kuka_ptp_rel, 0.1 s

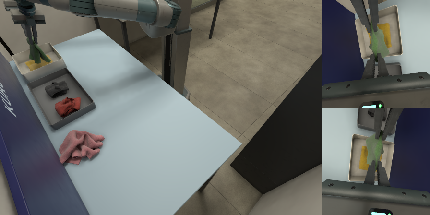R joints 97 26 -80 68 95 -83 -62, 789 -126 216, 21 29 -93, 94 22 28, 8. L joints 111 9 -107 70 103 -68 -20, 768 -32 217, 31 -16 -94, -94 -21 -28, 10. Torso joints 614. Base. Camera 546 1077 765, -28 -55 -79, -89 45 0

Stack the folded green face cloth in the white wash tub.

R: PTP_REL {A1 -0.35, A2 -0.64, A3 0.17, A4 -2.18, A5 -0.39, A6 0.59, A7 -1.64}
R: GRIP(4.5)
L: PTP_REL {A1 -0.69, A2 -1.30, A3 -0.17, A4 -2.73, A5 -0.18, A6 0.16, A7 -1.01}
L: GRIP(5.2)
